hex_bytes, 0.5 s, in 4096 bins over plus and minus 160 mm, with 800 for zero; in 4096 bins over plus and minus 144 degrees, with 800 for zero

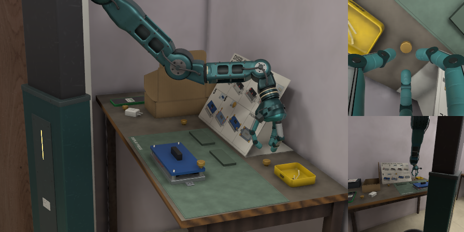R 322 658 1570, 0 100 0, -47 0 88, 37, tips 0 -27 152, 23 13 152, -23 13 152. Base. Camera 731, 1 34 94, 100 -2 0

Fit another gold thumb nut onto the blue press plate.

8097FFA4A800800800BFE800800800800800800800800800800800800
